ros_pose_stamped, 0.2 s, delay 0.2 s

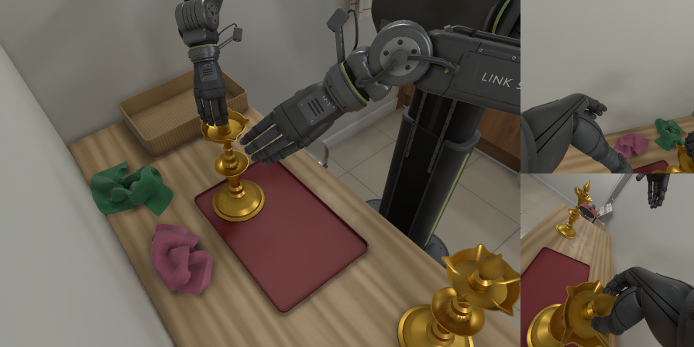R 530 -177 1162, 0 -2 -100, 45 89 -2, 38, tips 12 14 105, 18 64 106, 4 65 105, -11 65 103, -23 66 92. L 573 81 1320, 6 -64 -77, -100 -9 0, 81, tips 13 10 103, 18 -89 104, 3 -90 105, -11 -90 102, -24 -88 86. Base. Camera 815 431 1696, -34 -57 -75, -80 59 -8
right_pose: {position: {x: 0.5298, y: -0.1766, z: 1.1615}, orientation: {x: 0.232, y: 0.973, z: -0.011, w: 0.001}}
right_gripper: {position: 0.0383}
right_thumb: {thumb_x: 0.0123, thumb_y: 0.0137, thumb_z: 0.1047}
right_index: {index_x: 0.0178, index_y: 0.0642, index_z: 0.1055}
right_middle: {middle_x: 0.0036, middle_y: 0.0650, middle_z: 0.1055}
right_ring: {ring_x: -0.0106, ring_y: 0.0651, ring_z: 0.1025}
right_little: {little_x: -0.0227, little_y: 0.0664, little_z: 0.0918}
left_pose: {position: {x: 0.5727, y: 0.0811, z: 1.3199}, orientation: {x: 0.694, y: -0.634, z: 0.253, w: 0.231}}
left_gripper: {position: 0.0806}
left_thumb: {thumb_x: 0.0127, thumb_y: 0.0104, thumb_z: 0.1033}
left_index: {index_x: 0.0177, index_y: -0.0890, index_z: 0.1043}
left_middle: {middle_x: 0.0033, middle_y: -0.0895, middle_z: 0.1053}
left_ring: {ring_x: -0.0105, ring_y: -0.0901, ring_z: 0.1021}
left_little: {little_x: -0.0236, little_y: -0.0879, little_z: 0.0857}
base: {forward: 0.0000, left: 0.0000, turn_left: 0.000}

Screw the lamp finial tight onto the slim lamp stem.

right_pose: {position: {x: 0.5299, y: -0.1764, z: 1.1627}, orientation: {x: -0.168, y: 0.986, z: 0.001, w: 0.001}}
right_gripper: {position: 0.0387}
right_thumb: {thumb_x: 0.0125, thumb_y: 0.0131, thumb_z: 0.1047}
right_middle: {middle_x: 0.0029, middle_y: 0.0650, middle_z: 0.1054}
right_ring: {ring_x: -0.0106, ring_y: 0.0645, ring_z: 0.1025}
left_pose: {position: {x: 0.5731, y: 0.0811, z: 1.3197}, orientation: {x: 0.694, y: -0.634, z: 0.252, w: 0.230}}
left_thumb: {thumb_x: 0.0126, thumb_y: 0.0103, thumb_z: 0.1033}
base: {forward: -0.0001, left: 0.0000, turn_left: 0.000}
